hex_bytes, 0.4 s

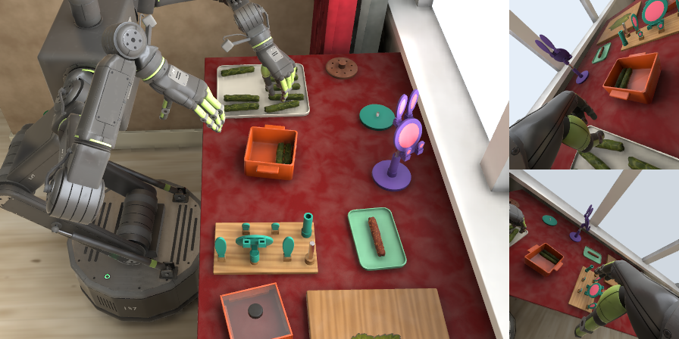R -134 821 846, -1 100 0, 99 1 -11, 96, tips 15 -12 123, 21 106 124, 4 106 125, -13 107 122, -28 104 102. L 60 1052 1172, 8 99 -7, -71 10 70, 13, tips 15 -27 124, 15 -67 125, 7 -43 73, -9 -40 65, -22 -40 58. Base. Camera 1142, 0 76 65, 100 0 0

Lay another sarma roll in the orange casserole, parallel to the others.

800800800800800800000800800800800800800800800800800800800800800800422BA285375E856D16DE38008008008008008007F48028078018008107FF7FF80C800800800
